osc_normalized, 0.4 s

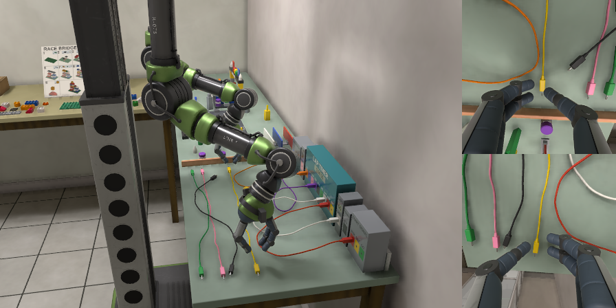R 252 -409 838, 1 1 -100, 98 20 1, 25, tips 0 -22 146, 12 21 147, -12 20 146. L 265 94 834, 5 -2 -100, -99 9 -6, 15, tips 0 16 146, 12 -16 146, -12 -15 147. Base. Camera 70 -1223 1508, 13 89 -44, 99 -16 -2

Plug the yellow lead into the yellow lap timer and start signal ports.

[-0.010, -0.025, -0.035, -0.012, 0.000, -0.021, 0.61, 0.000, 0.000, 0.000, 0.000, 0.000, 0.000, 0.000, 0.000, 0.000, -0.015, 0.001, -0.023, 0.014, 0.040, 0.031, 0.76, 0.000, 0.000, 0.000, 0.000, 0.000, 0.000, 0.000, 0.000, 0.000, 0.000, 0.000, 0.000]
